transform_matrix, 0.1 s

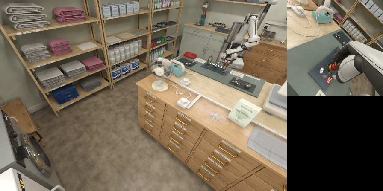R 575 -101 985, 2 1 -100, -6 -100 -1, 24, tips 21 43 176, 34 89 178, 8 89 177, -15 61 80, -31 59 72. Base. Camera 2167 -426 1662, -69 -29 -66, -40 91 2
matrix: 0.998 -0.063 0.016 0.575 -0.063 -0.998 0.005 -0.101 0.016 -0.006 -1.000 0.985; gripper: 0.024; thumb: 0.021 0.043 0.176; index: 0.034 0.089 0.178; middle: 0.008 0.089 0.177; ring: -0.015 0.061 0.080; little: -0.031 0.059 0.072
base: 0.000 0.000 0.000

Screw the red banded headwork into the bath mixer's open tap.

matrix: 0.874 -0.486 0.007 0.576 -0.486 -0.874 -0.001 -0.101 0.007 -0.002 -1.000 0.985; gripper: 0.009; thumb: 0.023 0.065 0.169; index: 0.032 0.079 0.175; middle: 0.009 0.081 0.174; ring: -0.015 0.062 0.079; little: -0.031 0.059 0.073
